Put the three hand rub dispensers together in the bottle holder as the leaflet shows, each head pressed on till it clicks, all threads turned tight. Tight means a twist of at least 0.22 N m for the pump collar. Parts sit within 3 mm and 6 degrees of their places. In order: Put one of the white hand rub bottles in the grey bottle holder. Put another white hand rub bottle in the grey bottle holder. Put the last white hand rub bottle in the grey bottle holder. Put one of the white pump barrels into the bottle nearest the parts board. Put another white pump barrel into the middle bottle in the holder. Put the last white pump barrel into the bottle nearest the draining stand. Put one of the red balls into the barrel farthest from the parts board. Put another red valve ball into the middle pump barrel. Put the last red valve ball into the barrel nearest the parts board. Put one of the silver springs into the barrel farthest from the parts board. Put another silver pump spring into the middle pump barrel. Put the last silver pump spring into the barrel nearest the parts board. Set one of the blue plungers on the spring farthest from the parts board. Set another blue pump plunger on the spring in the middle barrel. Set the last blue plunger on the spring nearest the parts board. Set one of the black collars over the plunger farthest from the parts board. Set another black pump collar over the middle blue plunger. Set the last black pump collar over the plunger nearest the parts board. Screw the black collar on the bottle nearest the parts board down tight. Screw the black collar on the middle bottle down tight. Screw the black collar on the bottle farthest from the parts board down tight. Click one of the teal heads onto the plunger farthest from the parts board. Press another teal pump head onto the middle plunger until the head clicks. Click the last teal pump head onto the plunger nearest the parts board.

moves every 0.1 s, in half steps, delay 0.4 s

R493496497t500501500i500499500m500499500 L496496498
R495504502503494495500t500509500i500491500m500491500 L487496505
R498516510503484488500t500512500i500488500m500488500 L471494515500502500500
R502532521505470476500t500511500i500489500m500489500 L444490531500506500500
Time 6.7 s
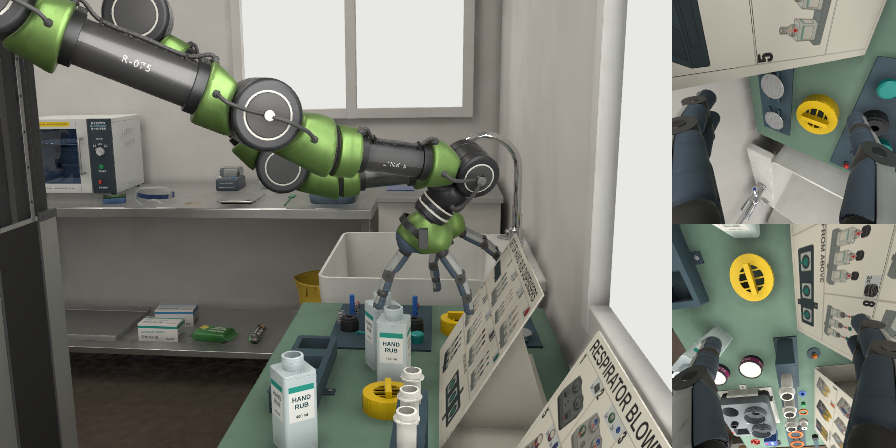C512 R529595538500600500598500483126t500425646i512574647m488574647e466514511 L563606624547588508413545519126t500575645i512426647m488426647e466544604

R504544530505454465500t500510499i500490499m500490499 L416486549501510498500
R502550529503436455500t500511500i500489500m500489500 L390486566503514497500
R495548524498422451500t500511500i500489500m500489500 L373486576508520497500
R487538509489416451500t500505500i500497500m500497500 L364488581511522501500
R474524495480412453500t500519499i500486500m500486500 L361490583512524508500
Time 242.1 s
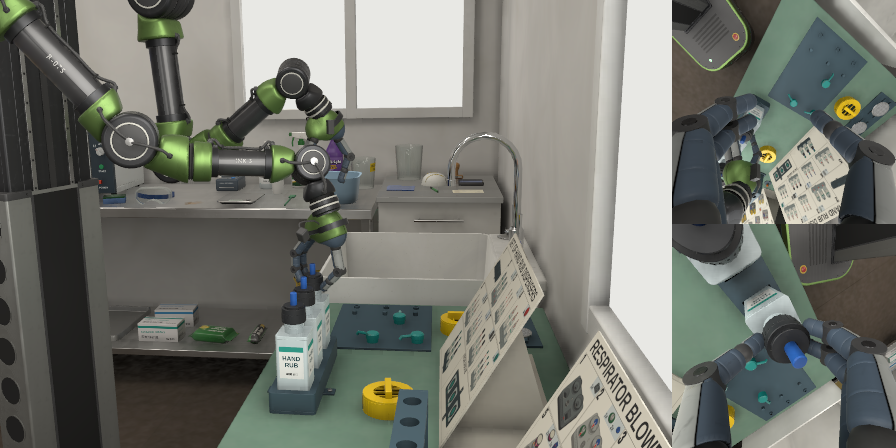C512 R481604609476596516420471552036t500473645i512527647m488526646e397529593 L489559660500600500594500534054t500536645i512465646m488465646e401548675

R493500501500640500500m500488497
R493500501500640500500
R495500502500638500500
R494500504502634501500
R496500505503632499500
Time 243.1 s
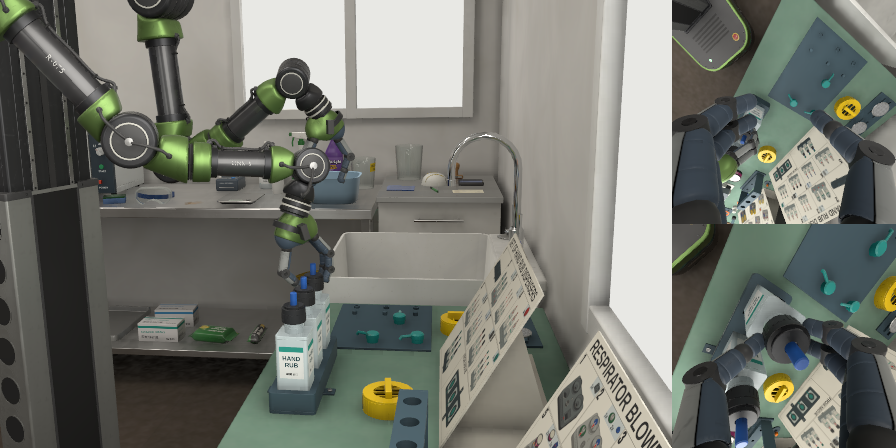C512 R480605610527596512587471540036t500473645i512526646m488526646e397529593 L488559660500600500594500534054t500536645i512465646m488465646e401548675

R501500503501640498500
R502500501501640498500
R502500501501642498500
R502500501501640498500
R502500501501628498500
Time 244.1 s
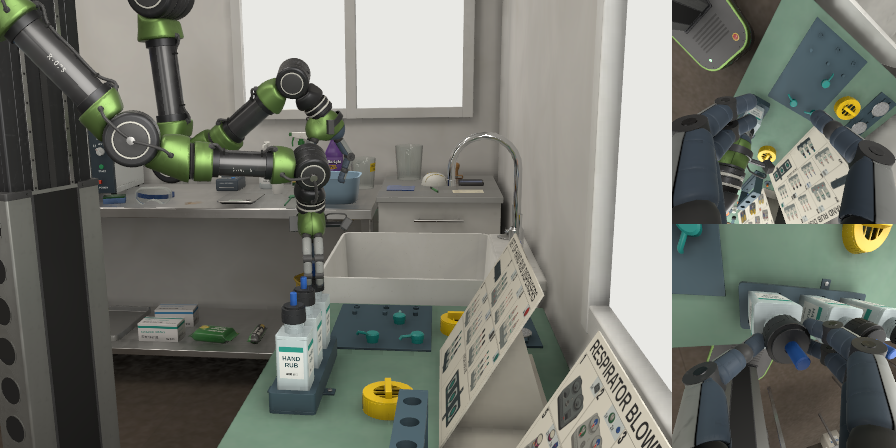C512 R481605610499596470497470405035t500474645i512526646m488526646e398529593 L489559660500600500594500534054t500536645i512465646m488465646e401548675

hold
R498498499t500512497i500489497m500490497
R498496499t500504499i500496499m500497499
R496496498500496500500t500499500i500501500m500501500
R496498500500488500500t500498500i500502500m500502500
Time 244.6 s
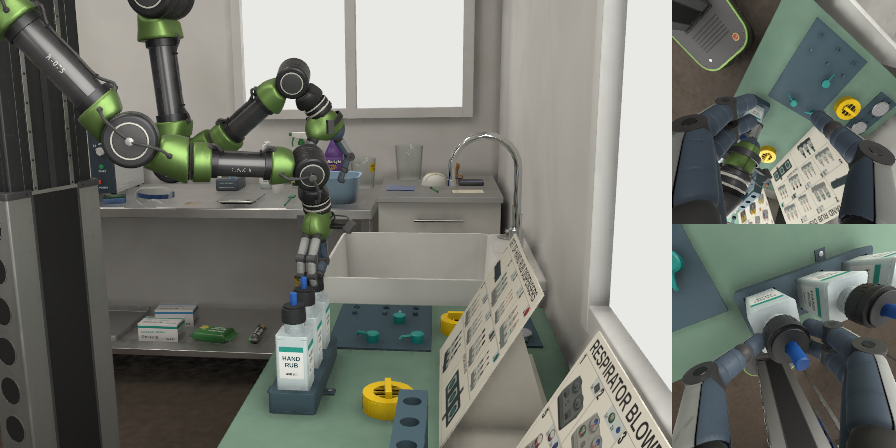C512 R481605610491596473468471410035t500474645i512526646m488526646e397529593 L488559660500600500594500534054t500536645i512465646m488465646e401548675

R496498500500466500500t500497500i500503500m500503500
R494498499498438499500t500496500i500504500m500504500
R492498498498406499500t500495500i500505500m500506500
R491498500500382500500t500496501i500503500
R492498498499366502500m500503500
R493498497499362502500m500501500
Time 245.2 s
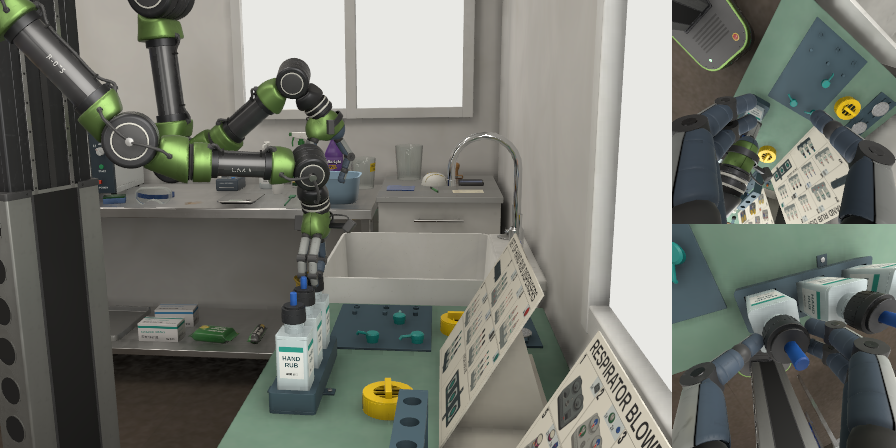C512 R481605610493596472475471408041t500471645i512529647m488528646e397529593 L489559660500600500594500534054t500536645i512465646m488465646e401548675

R493498497499360502500
R493498497502362501500
R494498495502364501500
R495498496499368502500
R496498494499370502500
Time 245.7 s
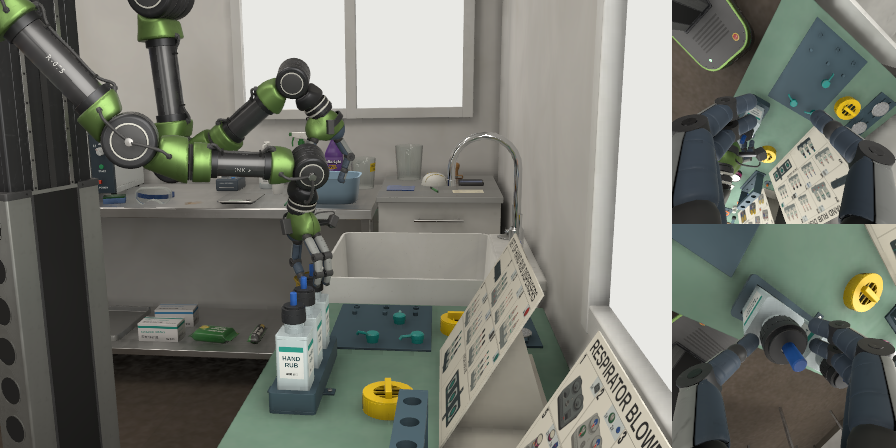C512 R480605610519595477561470427050t500466646i512533647m488533646e397529593 L489559660500600500594500534054t500536645i512465646m488465646e401548675

R497498497499372502500
R498500495500370500500
R500500496500370500500
R500498496498366499500
R500498496498364499500
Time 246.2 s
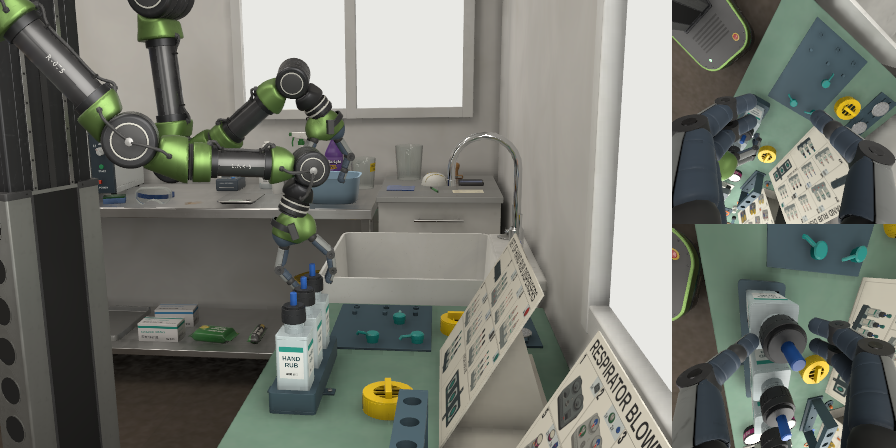C512 R480605609529595504595470513050t500465646i512533647m488533646e397529593 L489559660500600500594500534054t500536645i512465646m488465646e401548675

R499498497498362499500
R501498498498360499500
R503498499498360499500
R502498501498360499500
R502498501498362499500
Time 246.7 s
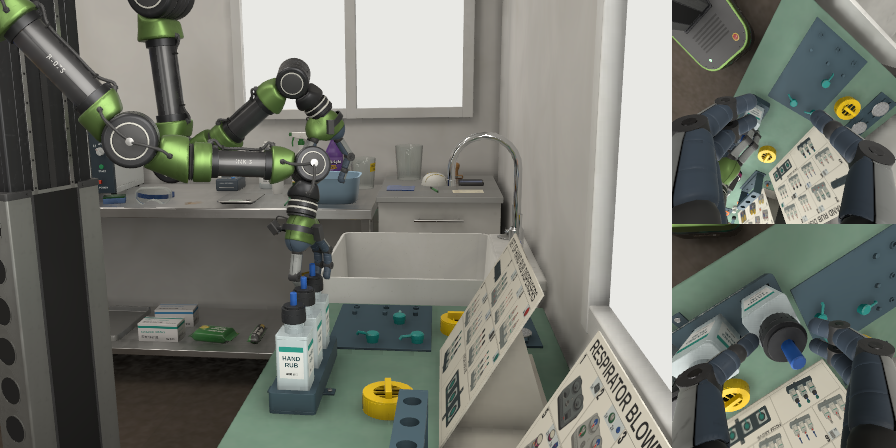C512 R481605609516595526549470582050t500465646i512533647m488533646e397529593 L489559660500600500594500534054t500536645i512465646m488465646e401548675

R501498503498364499500
R502498501498378499500
R499498502498398499500
R498498499499434497500
R498498499501468498500
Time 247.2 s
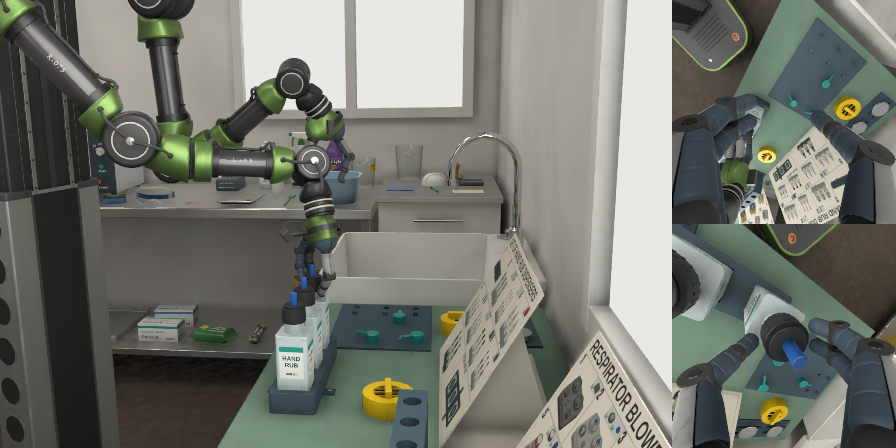C512 R481605609483596524445470578050t500465646i512533647m488533646e398529593 L489559660500600500594500534054t500536645i512465646m488465646e401548675

R496500498
hold
R496498498500500500500
hold
Rt500504500i500496500m500496500
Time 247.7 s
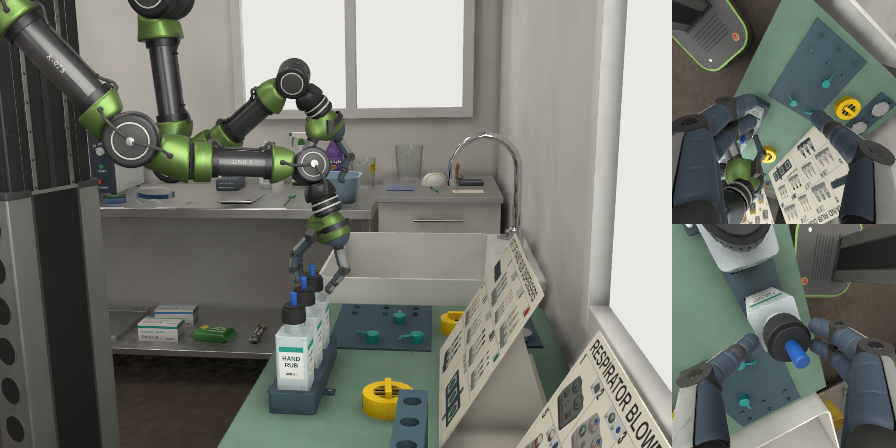C512 R482605609473596511411471536050t500465646i512533647m488533646e398529593 L489559660500600500594500534054t500536645i512465646m488465646e401548675

Rt500505500i500495500m500495500
Rt500505500i500495500
Rt500505500i500495500m500495500
Rt500506500i500495500m500495500
Rt500506500i500499500
Rt500501500m500500501
Rt500507498i500494499m500495499
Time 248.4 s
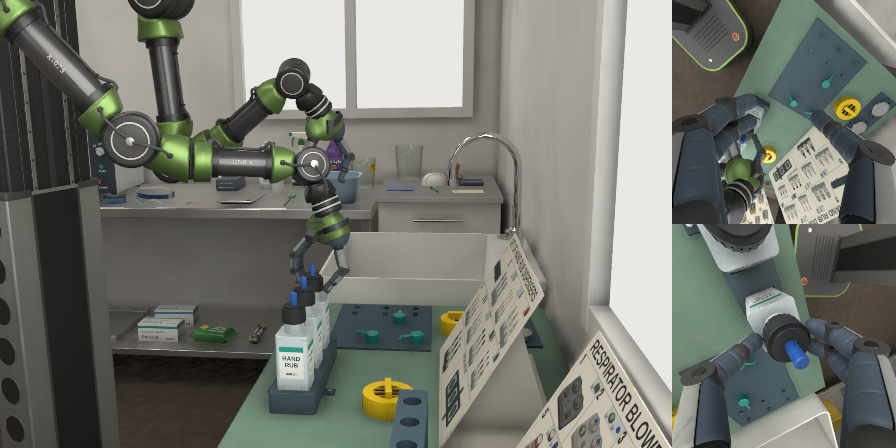C512 R482605609473596511411471535043t500470646i512529647m488530646e398529593 L489559660500600500594500534054t500536645i512465646m488465646e401548675

Rt500513495i500488497m500490497
Rt500518493i500484495m500486495
R496500500500504500500t500517494
R496500498500526500500i500484496m500486497
R495500497500554500500m500487497
R494500495500590500500
R491500496500616500500
R491500496500632500500
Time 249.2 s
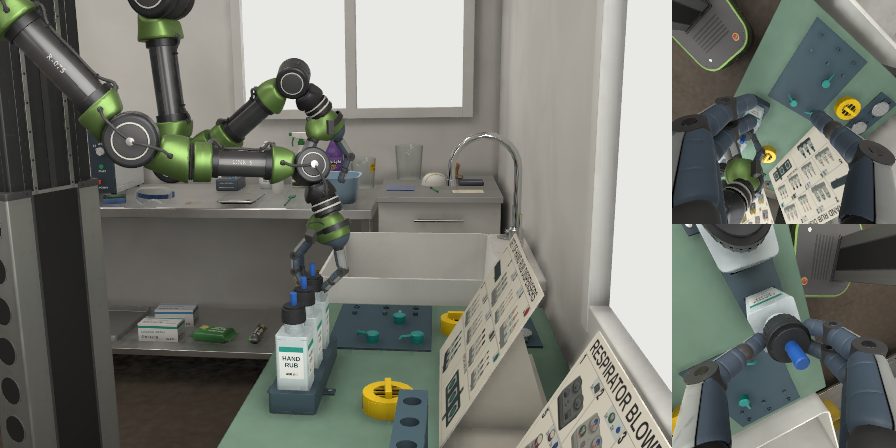C512 R482605609473596511412471537035t500474645i512527646m488526646e398529593 L489559660500600500594500534054t500536645i512465646m488465646e401548675

R493500497500638500500
R492500498500642500500
R492500498500642500500
R491500500500642500500
R493500501500640500500
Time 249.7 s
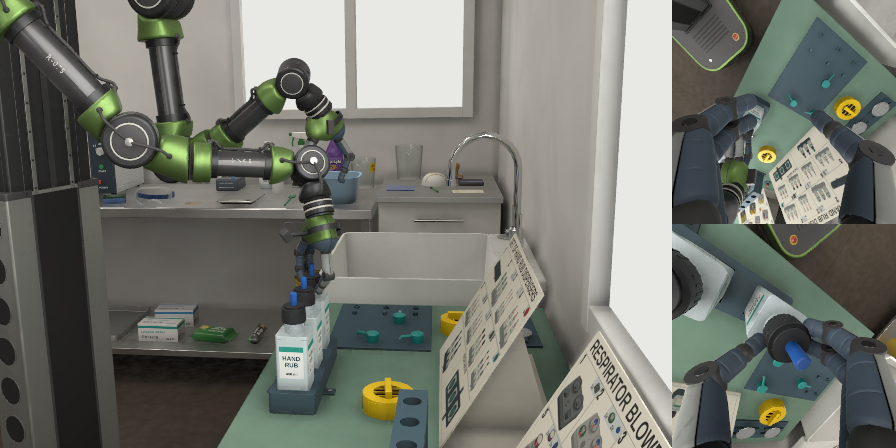C512 R481605609485596525452471583035t500474645i512527647m488526646e397529593 L489559660500600500594500534054t500536645i512465646m488465646e401548675

R494500504500638500500
R494500504502634501500
R496500505502632501500
R497500503502630501500
R498500504500630500500
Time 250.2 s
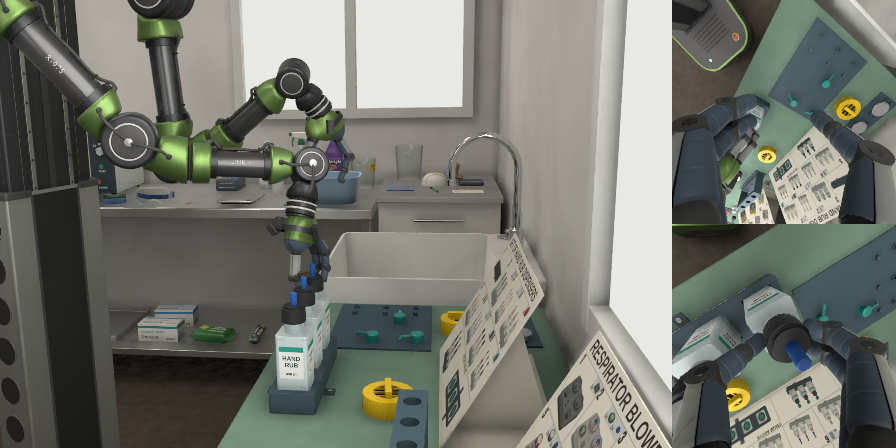C512 R480605609518596523557471577035t500474645i512527647m488526646e397529593 L488559660500600500594500534054t500536645i512465646m488465646e401548675

R498502504501632498500
R500502504501634498500
R500500504503636499500
R503500503503638499500
R504500502501640498500
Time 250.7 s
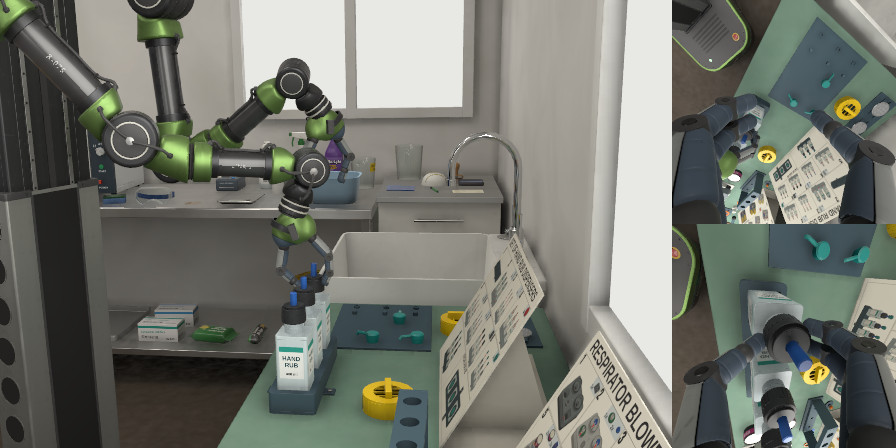C512 R480605610529596498595471495035t500474645i512527647m488526646e398529593 L488559660500600500594500534054t500536645i512465646m488465646e401548675

R504500502501642498500
R502502501501640498500
R501502498501628498500
R501500498501608498500
R499500497501570498500
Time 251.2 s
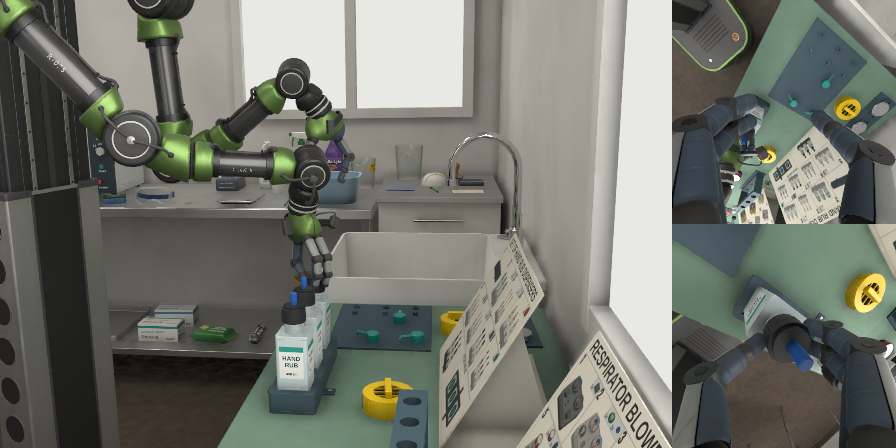C512 R481605610514595473544470416035t500474645i512527647m488526646e398528593 L489559660500600500594500534054t500536645i512465646m488465646e401548675

R498500499501536498500
R496500498
hold
hold
hold
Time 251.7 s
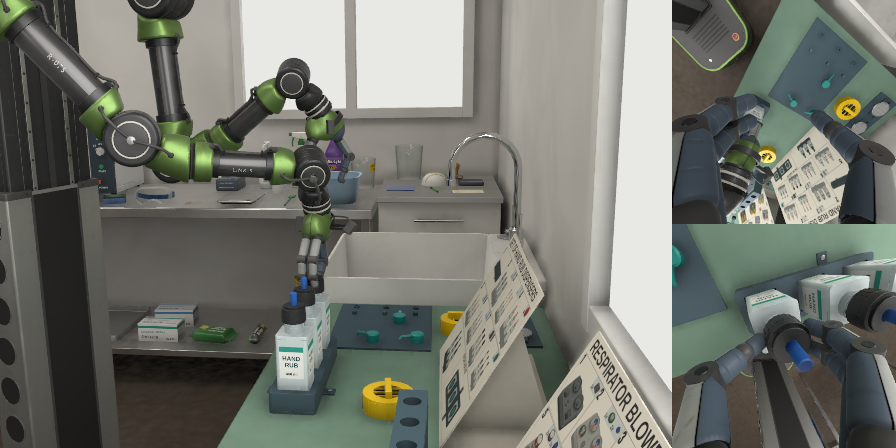C512 R481605610491596472470471409035t500474645i512527647m488526646e398529593 L489559660500600500594500534054t500536645i512465646m488465646e401548675

Rt500512497i500488497m500489497
R498498499500498500500t500504499i500496499m500496499
R498498499500494500500t500499500i500501500m500501500
R496498498500488500500t500498500i500502500m500502500
R496500498500466500500t500497500i500503500m500504500
R494500499500438500500t500496500i500504500m500504500
R492498498500404500500t500494500i500505500m500506500
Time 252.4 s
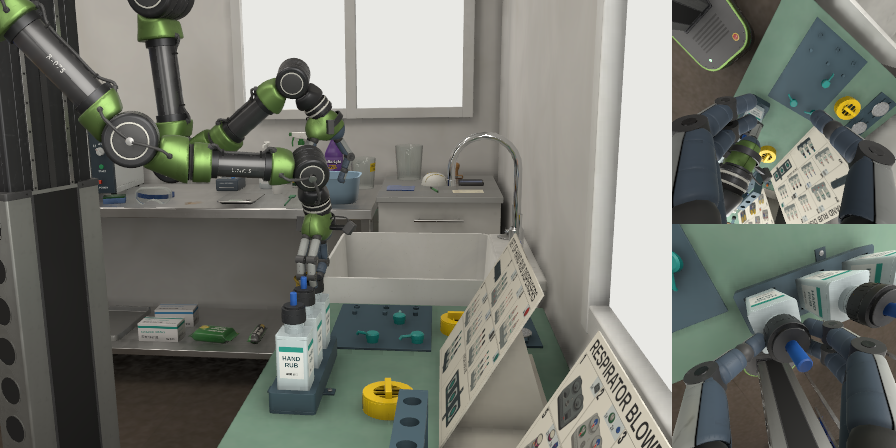C512 R481606610490596473467471410035t500474645i512527647m488526646e398529593 L489559660500600500594500534054t500536645i512465646m488465646e401548675

R492498498500380500500t500495500i500503500m500504500
R490498498500368500500m500502500
R492498498500362500500
R493498497500362500500
R493498497499362502500
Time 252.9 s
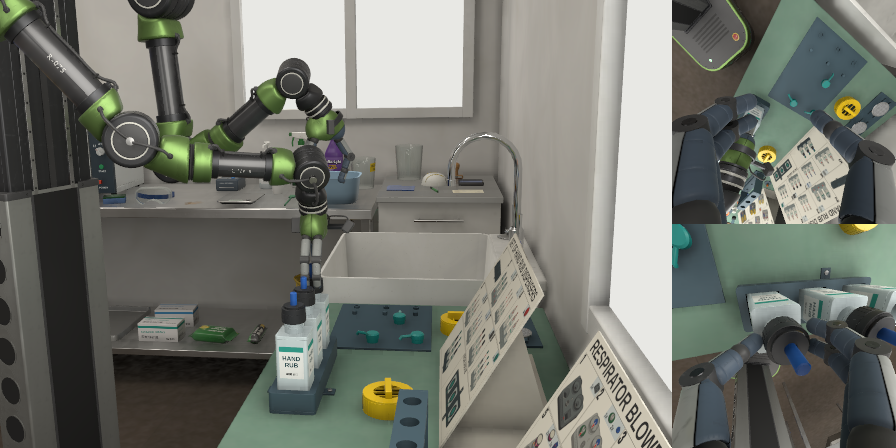C512 R481606610500596471499471404045t500469645i512531647m488531646e398529593 L489559660500600500594500534054t500536645i512465646m488465646e401548675

R494498495499364502500
R495498496499366502500
R498498495500370500500
R498498495500370500500
R498498495500370500500
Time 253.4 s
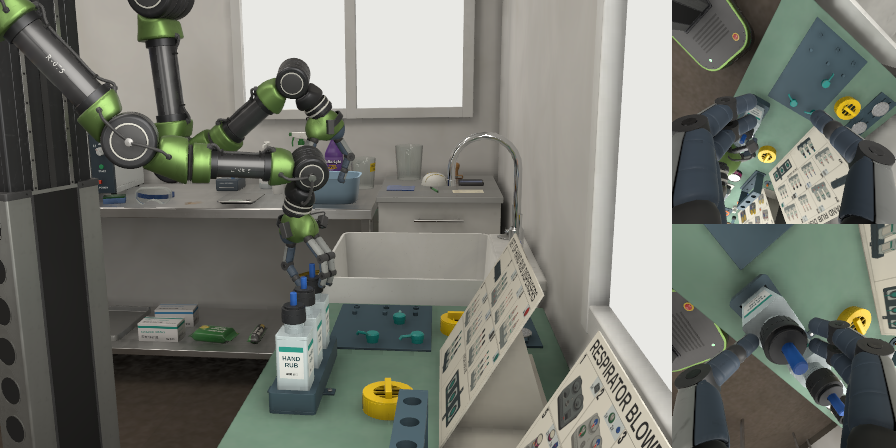C512 R480606610524595482575470441050t500466645i512533647m488533646e397529593 L489559660500600500594500534054t500536645i512465646m488465646e401548675

R498498495497370501500
R500498496497368501500
R501498498497364501500
R501498498500362500500
R501498498500360500500
